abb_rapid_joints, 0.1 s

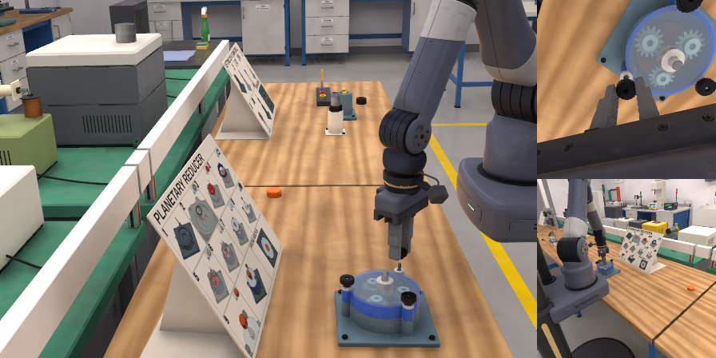R joints -37 41 111 0 28 -103, 335 212 112, 0 0 -100, 64 77 0, 24. Torso joints 595. Base. Camera 526 1256 655, 4 -93 -36, -100 -3 -3
MoveAbsJ [-37.4,40.6,111.1,0.3,28.4,-103.0], vmax, fine, tool0;
g_MoveTo 24.3;
Set_torso [594.6];
Set_base [0.0,0.0,0.0];

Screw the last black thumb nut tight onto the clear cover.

MoveAbsJ [-37.5,41.2,111.1,-0.3,27.8,-102.7], vmax, fine, tool0;
g_MoveTo 13.7;
Set_base [0.1,0.0,0.0];
